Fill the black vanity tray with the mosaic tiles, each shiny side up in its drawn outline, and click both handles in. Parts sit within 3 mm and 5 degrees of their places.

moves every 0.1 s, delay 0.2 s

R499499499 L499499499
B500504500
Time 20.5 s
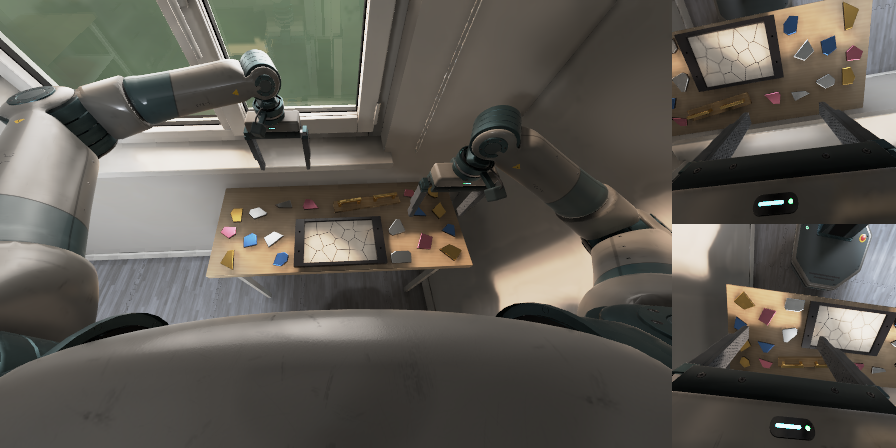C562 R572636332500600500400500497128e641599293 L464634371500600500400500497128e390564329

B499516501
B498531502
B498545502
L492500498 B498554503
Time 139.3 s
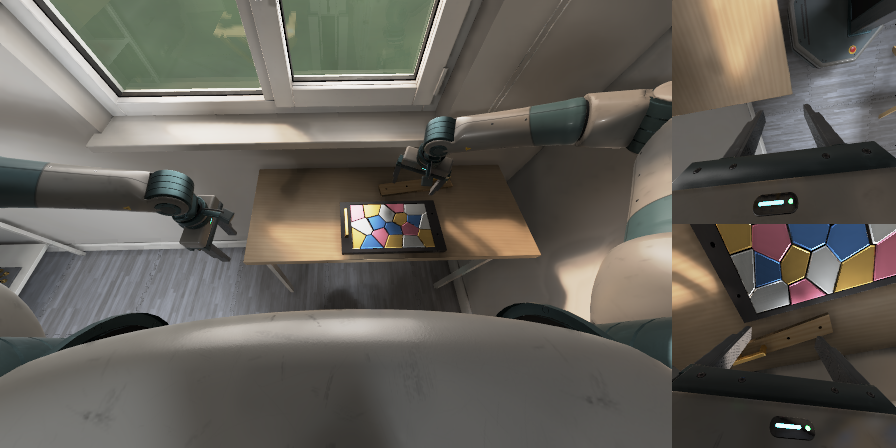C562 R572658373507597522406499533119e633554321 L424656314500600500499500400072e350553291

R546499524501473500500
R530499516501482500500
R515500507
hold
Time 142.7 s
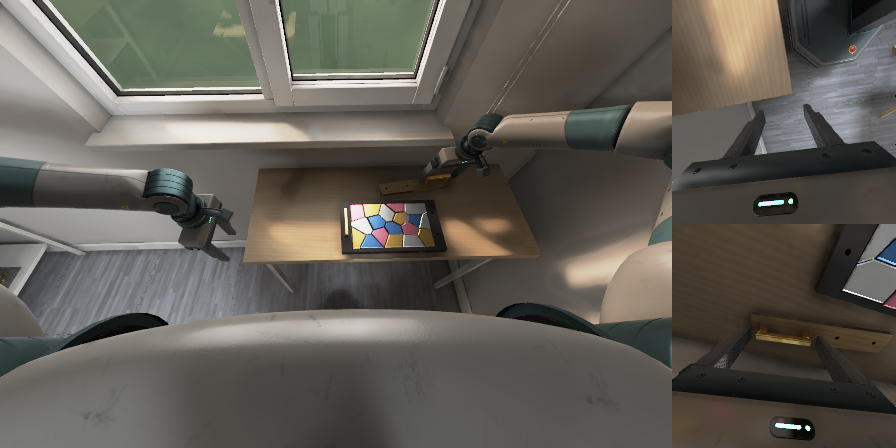C562 R597667387495597524401499484119e641554313 L423656314500600500499500400072e350552290

R500499499500500500460
R499499499500500500490
R500498499500500500490
R500492499501500500490
R500484499
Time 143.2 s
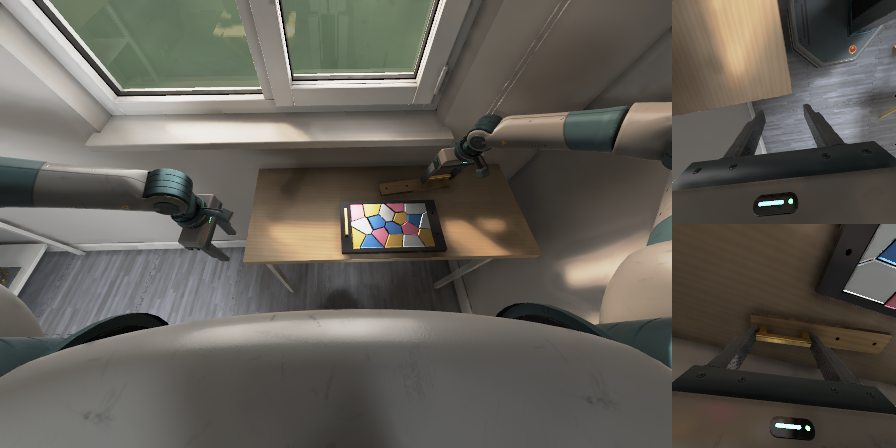C562 R597667387495597524401499484099e641555313 L423656314500600500499500400072e350552290

R500475499e502485499
R500470497500502500500e504483496
R499474492499508500500e504485496
R497483484499517500500e505494494
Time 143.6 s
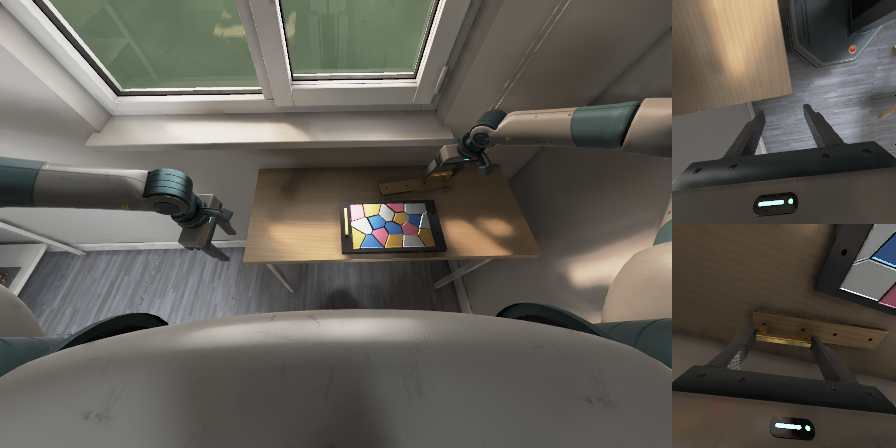C562 R597662388495597525401499484099e642553312 L423656314500600500499500400072e350552290

R494492472499529500500e508510490
R493496463500539500500e509520488
R492498455500547500500e507522490
R491498452501551500500
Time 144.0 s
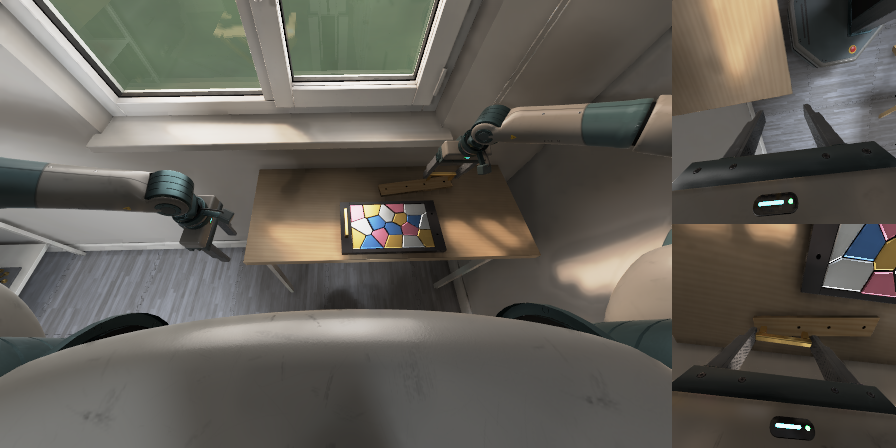C562 R595658380502597524401499512099e645553309 L423657314500600500499500400072e350553290

R491499449500554500500
R490499448500555500500
R489499447500556500500
R489500446499556500500e492510508
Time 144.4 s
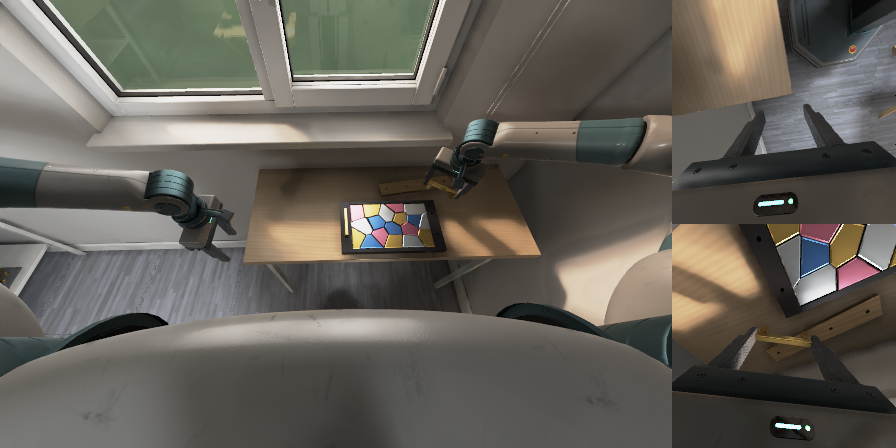C562 R592657364515597519425499566099e646558307 L423656314500600500499500400072e350553291

R490501448499552500500
R490502453499547500500
R492504465500535500500
R495506477500523499500
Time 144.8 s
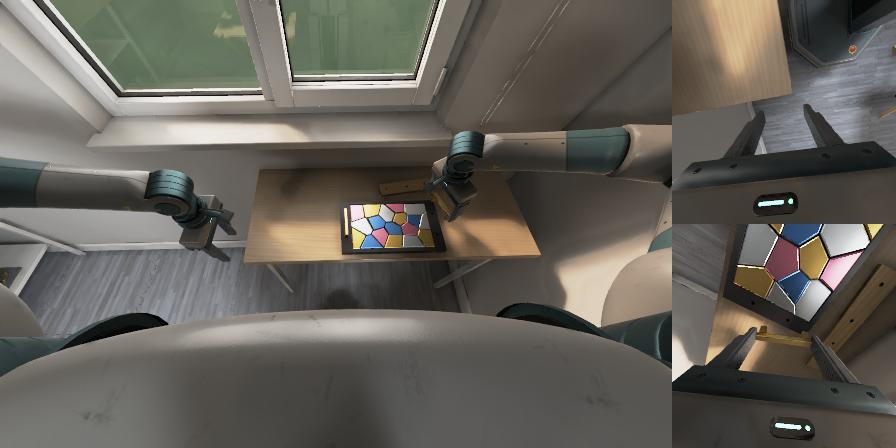C562 R589658347523597506476499597099e645561309 L423656314500600500499500400072e350553291

R497506488500512500500
R499505494
R500503498
hold
